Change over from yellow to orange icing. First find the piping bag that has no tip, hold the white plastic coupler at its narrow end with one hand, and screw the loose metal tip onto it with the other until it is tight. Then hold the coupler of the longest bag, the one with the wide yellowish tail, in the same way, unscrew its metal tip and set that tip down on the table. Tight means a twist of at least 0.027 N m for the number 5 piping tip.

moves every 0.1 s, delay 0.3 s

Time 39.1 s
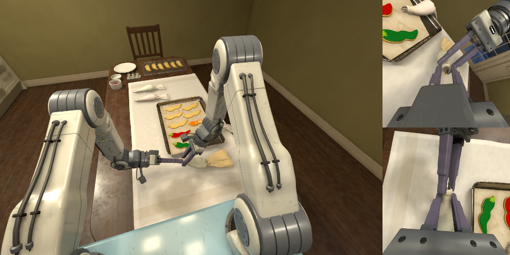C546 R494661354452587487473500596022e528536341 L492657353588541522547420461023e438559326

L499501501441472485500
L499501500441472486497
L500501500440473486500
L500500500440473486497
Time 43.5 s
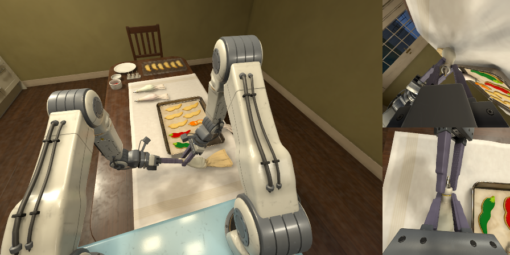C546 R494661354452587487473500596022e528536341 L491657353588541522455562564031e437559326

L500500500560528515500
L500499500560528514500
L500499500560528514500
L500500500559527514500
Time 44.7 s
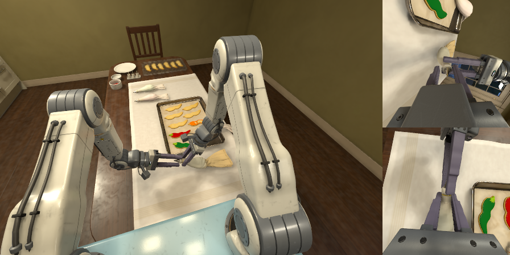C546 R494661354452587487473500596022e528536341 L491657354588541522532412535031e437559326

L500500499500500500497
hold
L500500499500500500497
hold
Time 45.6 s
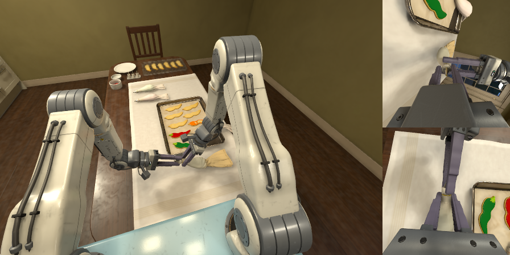C546 R494661354452587486473500596022e528536341 L491657354589541522532412535023e437559326

L500500499440473485500
L500500500440473486500
L500500500441473486500
L499500500441472486500
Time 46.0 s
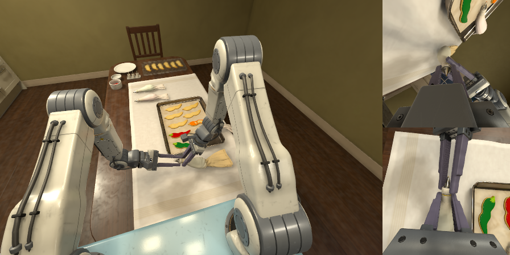C546 R494661354452586486473500596022e528536341 L491657354589541522505444583023e437559326

L499500500440472485500
L499500500440472485500
L500500500440473485500
L500500500440473486500
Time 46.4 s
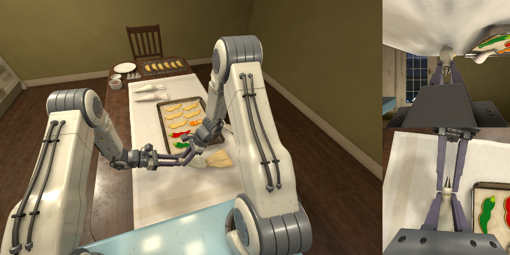C546 R494661354452587487474500596022e528536341 L491657353588541522469516594023e437559326

L500500500440472486500
L499500500441472486500
L499500500441472486500
L499500500440472486500
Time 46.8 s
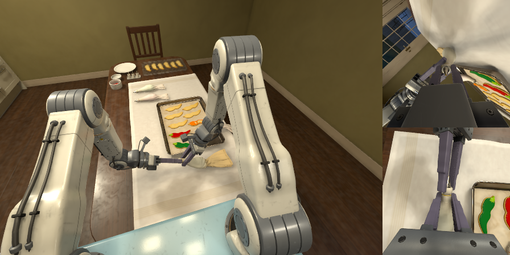C546 R494661354452587487473500596022e528536341 L491657353589541522454578543023e437559326

L499500500440472486500
L499500500440472486500
L499501500440473486500
L499500500444474486497
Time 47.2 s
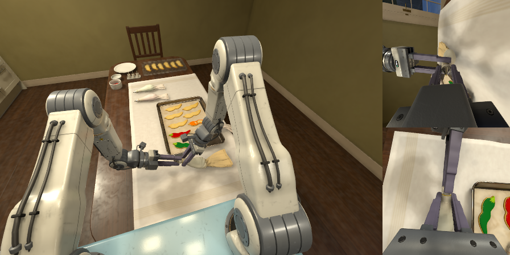C546 R494661354452587487474500596022e528536341 L491657353589541522468588464023e437559326

L498500500461482491500
L496499499
L492497498494497499500
L489495497
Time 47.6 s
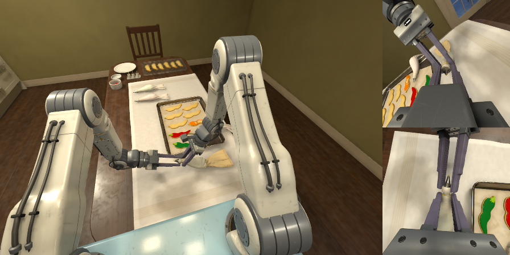C546 R494661354452587487473500596022e528536341 L491657353589541522503542409023e437559326

L490495497
hold
hold
hold
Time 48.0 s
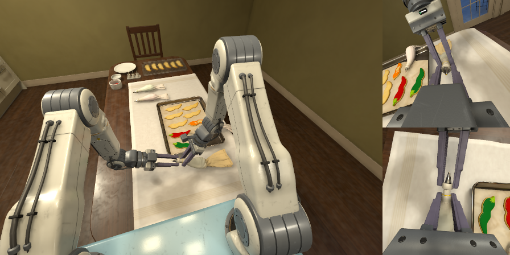C546 R494661354452587487473500596022e528536341 L488656353588541522513525404023e435558325

L492497498501503502500
L483495496503507504500
L478494494505511507500
L477496494507515509500
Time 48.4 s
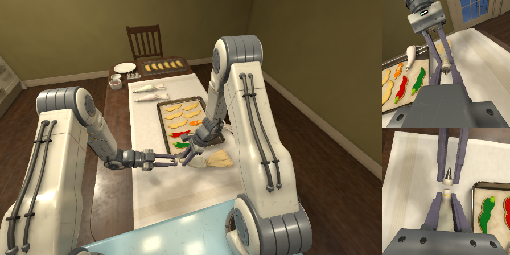C546 R494661354452587487473500596022e528536341 L487655352588541522513525404023e434557325

R500502499498499497500 L478497494508517511500
R500504498496498493500 L477499495508518512500
R500506497495497488500 L476499495509518511500
R500508497495498484500 L475500495509519511500
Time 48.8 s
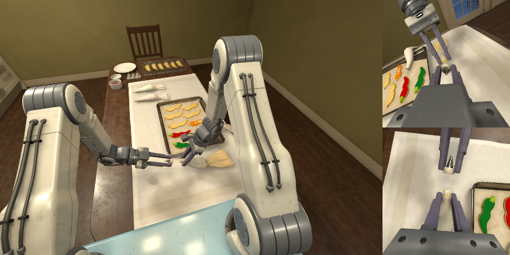C546 R494661354452587487473500596022e528536341 L481654351587547514499530405023e430553323

R500510498496498482500 L475501495509519510500
R499511498498498481500 L475501496509519510500
R498513498502499481500 L474502496509518510500
R497514499506499481500 L474502496509518510500
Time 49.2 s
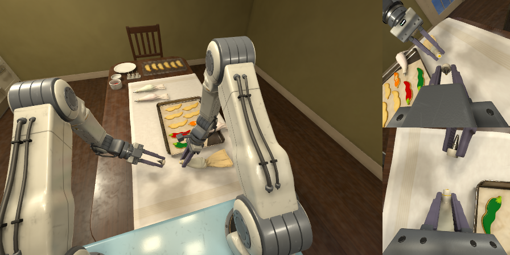C546 R494663353463591480471509595022e523536341 L472653349582558501473539412023e429549320

R496516500509500483500 L474504497509518510500
R496518502512500485500 L474504497509519510500
R496520502514500490500 L474504498510519509500
R496520502514499495500 L474505498510519509500
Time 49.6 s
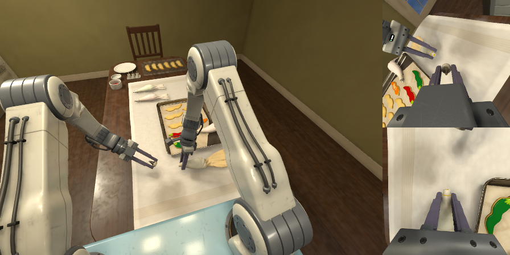C546 R493668353486597481472515595022e513538339 L463654347573568490449543425023e428547319

R497516501509500498500 L474506498510519509500
R498510501 L475506498509519509500
R500506500501500500500 L475506499509519508500
R500503500500500500520 L476507500509519508500
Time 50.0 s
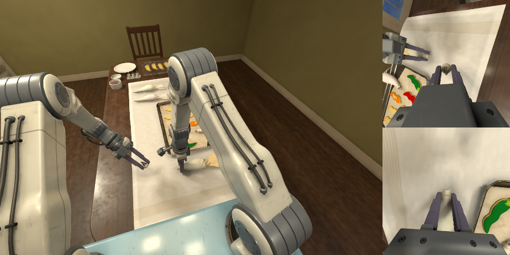C546 R492675353500600496473503596022e503541336 L453655346561577483429544445023e428545318

L476508500509519508500
R500499500 L477508499510519508500
R500493500 L477508499510520508500
R500485500 L478508500509520508500
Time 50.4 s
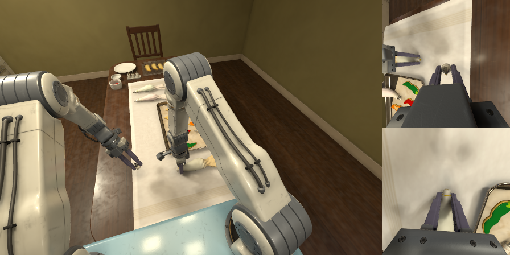C546 R491678353500600500473500596024e502544336 L444658346548585480414541469023e428544318

R501474500 L479509501509520508500
R501465499 L480510501509520508500
R500459500 L481510500509519507500
R500460499 L482510501509519507500
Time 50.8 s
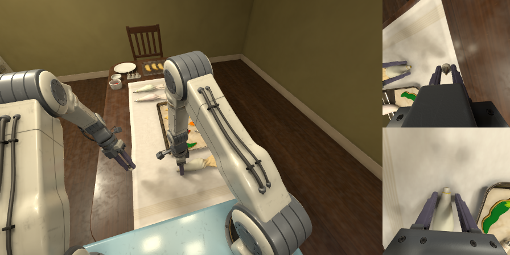C546 R491676354500600500473500596042e502542335 L436661346534592480406534496023e428543317

R500473500 L483511501509520507500
L485511501509520507500
L487512502509520507500
L488512502509520507500
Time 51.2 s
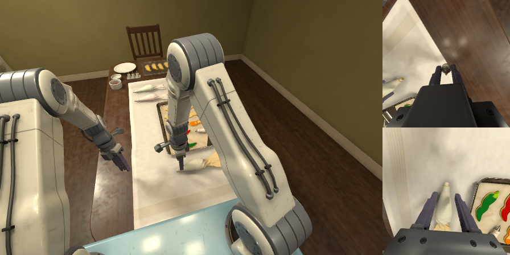C546 R491662354500600500473500596042e506531329 L429665346521596484406525522023e428542317

L489512502509520507500
L490513502508519507500
L492515502507516506500
L495518501505513505500
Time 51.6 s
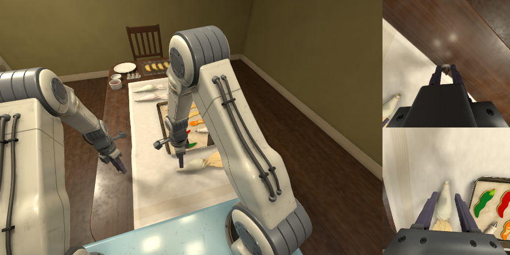C546 R491659353500600500473500596042e507529328 L424669347510599491413513548023e429542317

L497517500
L499514500
L499510500
L500506500
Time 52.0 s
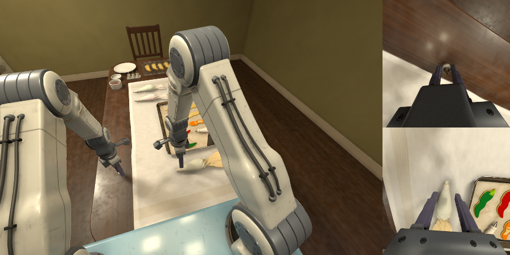C546 R491659353500600500473500596042e507529328 L421674347501600499424502565023e429544318

L500503500
L500501500500500500521
hold
hold
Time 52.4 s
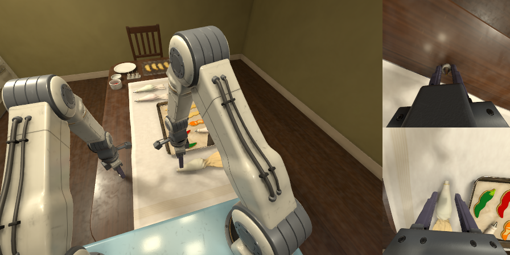C546 R491659353500600500473500596042e507529328 L420678347500600500426500567023e429547320

hold
L500499500
L500492500
L500482500
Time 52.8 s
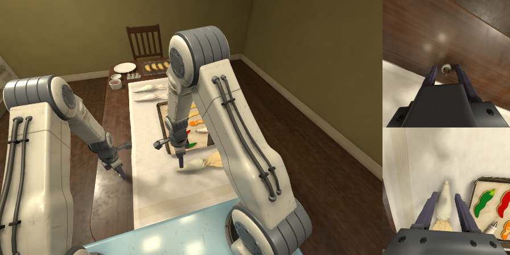C546 R491659353500600500473500596042e507529328 L420679347500600500426500567044e429548320

L500465500
L500453500
L500462500
L500480499
hold
